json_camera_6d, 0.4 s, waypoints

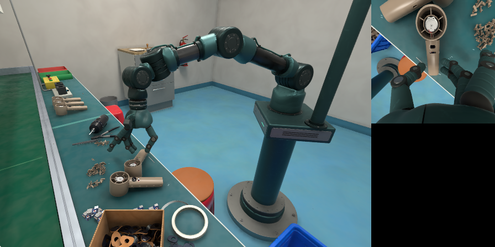R -164 88 671, -3 96 28, -100 -5 7, 33, tips 0 -27 144, 35 96 135, 12 24 146, -12 25 146, -35 96 135. Camera 446, 1 -89 -46
{"arm": {"position": [-0.164, 0.088, 0.671], "rotation": [-0.084, 0.275, -0.958, -0.996, -0.047, 0.073], "gripper": 0.033, "thumb": [0.000, -0.027, 0.144], "index": [0.035, 0.096, 0.135], "middle": [0.012, 0.024, 0.146], "ring": [-0.012, 0.025, 0.146], "little": [-0.035, 0.096, 0.135]}}

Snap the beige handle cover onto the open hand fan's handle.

{"arm": {"position": [-0.163, 0.088, 0.666], "rotation": [-0.085, 0.290, -0.953, -0.996, -0.044, 0.076], "gripper": 0.033, "thumb": [0.000, -0.027, 0.143], "index": [0.035, 0.103, 0.128], "middle": [0.012, 0.024, 0.146], "ring": [-0.012, 0.025, 0.146], "little": [-0.035, 0.103, 0.128]}}
